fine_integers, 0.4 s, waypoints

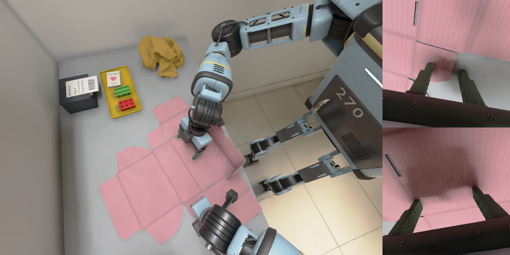R 539 -152 17, 27 7 -96, -26 97 0, 90. L 570 84 15, 3 -10 -99, -24 96 -10, 46. Base. Camera 629 43 646, -18 -38 -91, -94 34 5
53892,-15241,1694,-3690,28416,526,9011,56991,8383,1540,-3848,30978,-1614,4609,0,0,0

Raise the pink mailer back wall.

53508,-15257,613,-3731,28620,592,9000,57840,6887,1516,-3581,30998,-1382,4605,-7,-9,0
